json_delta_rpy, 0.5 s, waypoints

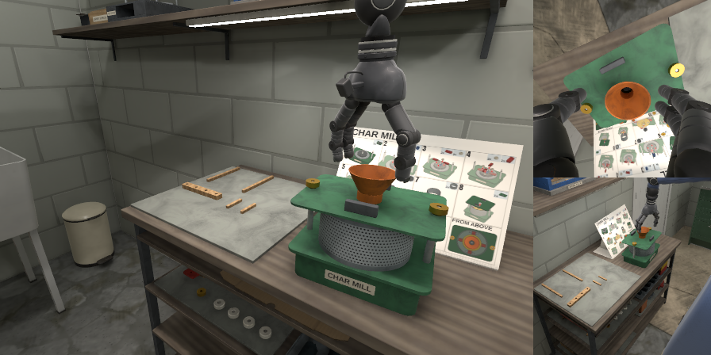R 851 -477 272, 10 -2 -100, 18 98 0, 119, tips 0 -72 177, 15 70 179, -15 70 178. Base. Camera 351 -758 433, 61 71 -35, 76 -65 1

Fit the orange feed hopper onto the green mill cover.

{"arm": {"position": {"x": -61.3, "y": -16.0, "z": 19.3}, "rotation": {"roll": 1.2, "pitch": 4.9, "yaw": 0.1}, "thumb": {"thumb_x": 0.0, "thumb_y": -0.3, "thumb_z": -0.1}, "index": {"index_x": 0.0, "index_y": 0.4, "index_z": -0.1}, "middle": {"middle_x": 0.0, "middle_y": 0.4, "middle_z": -0.1}}, "base": {"forward": 0.1, "left": -0.1, "turn_left": 0.0}}
